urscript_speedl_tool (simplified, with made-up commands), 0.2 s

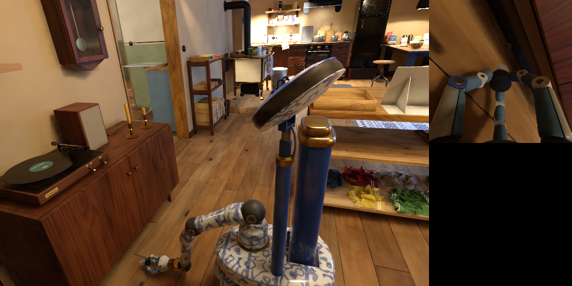R -479 1278 1075, -94 20 27, 15 -48 87, 33, tips 0 -24 146, 20 12 145, -23 12 147. Base. Camera 1332, -2 42 91, 100 6 0

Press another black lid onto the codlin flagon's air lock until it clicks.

speedl(in_tool([0.000, 0.000, 0.000, 0.00, 0.00, 0.00]), a=5)
rq_move(223)
set_thumb([0.000, 0.000, 0.000])
set_index([0.000, 0.000, 0.000])
set_middle([0.000, 0.000, 0.000])
set_base([0.016, 0.000, 0.00])
